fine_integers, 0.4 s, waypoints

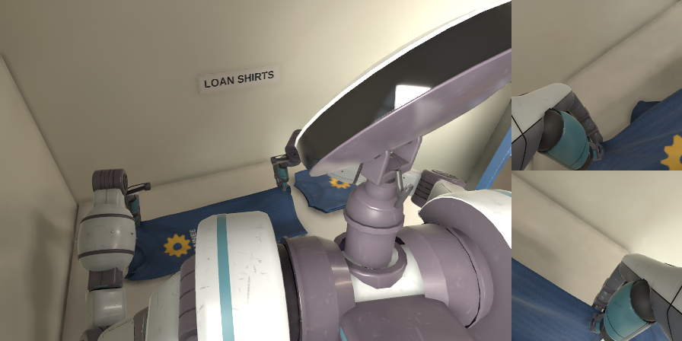R 727 -29 128, -21 -4 -98, 96 21 -21, 0, tips 22 50 152, 26 70 154, 5 68 153. L 607 529 128, -22 -4 -97, -95 -20 22, 0, tips 20 -53 151, 25 -72 154, 5 -67 153. Base. Camera -206 192 959, 78 -9 -62, -12 -99 -1
72673,-2945,12787,-18818,-23289,2483,0,2152,5008,15188,2639,6950,15405,487,6771,15332,60708,52912,12840,22989,-18666,-2160,0,2003,-5330,15129,2522,-7151,15397,522,-6701,15340,0,0,0

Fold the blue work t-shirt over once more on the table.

70244,-3519,15575,-19050,-23566,1918,0,2626,8283,13593,2883,4595,14381,618,5790,14830,58293,52375,15544,23339,-18951,-1640,0,2595,-8436,13604,2872,-4730,14327,688,-5752,14899,-14,-2,0
